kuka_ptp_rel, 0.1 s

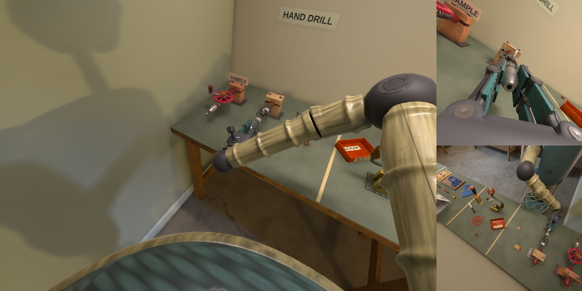R joints 102 -6 51 107 -163 -108 -63, 730 189 855, 99 -11 1, -11 -95 29, 23. Torso joints 541. Base. Camera 121 37 1389, 60 32 -73, 47 -88 0

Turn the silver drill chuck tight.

PTP_REL {A1 -0.02, A2 0.12, A3 0.24, A4 0.00, A5 0.14, A6 -0.09, A7 10.73}
GRIP(16.6)
SET_torso({t1 -1.2})
